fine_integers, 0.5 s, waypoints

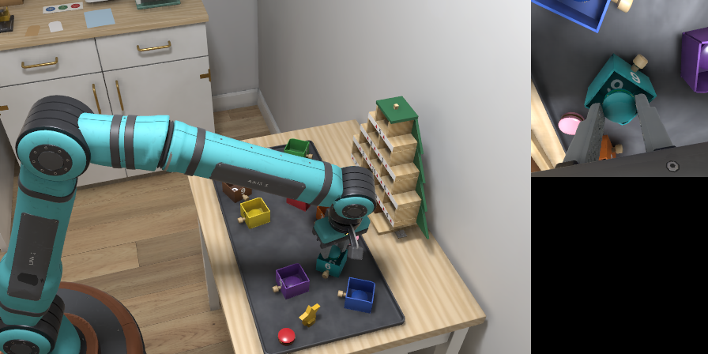R 782 -64 61, -5 20 -98, -97 -24 0, 34. Camera 487 -849 1050, 13 72 -68, 98 -18 -1
78172,-6395,6125,-23666,18537,2404,3387

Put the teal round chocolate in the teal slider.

78225,-6574,5391,-23696,18566,2386,3107
